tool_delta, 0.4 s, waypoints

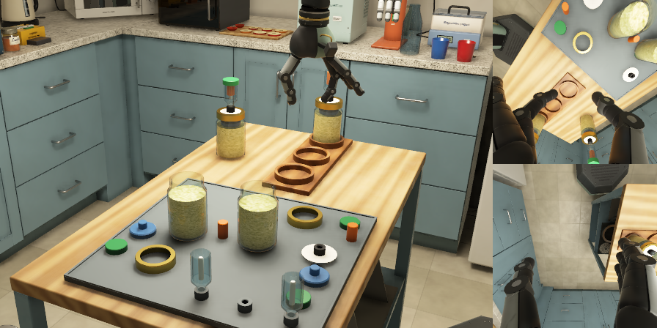R 430 283 1768, 0 100 0, -33 0 -94, 126, tips 0 -75 145, 23 74 147, 0 74 147, -23 74 147. L 134 359 1169, -1 100 0, -97 -1 -24, 53, tips 0 36 145, 23 -102 129, 0 -35 146, -23 -103 129. Base. Camera 615, 0 40 92, 100 -1 0

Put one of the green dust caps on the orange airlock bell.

R500501500 L638555520500500509501t500500500i500500500m500499500r500500500 B500500500
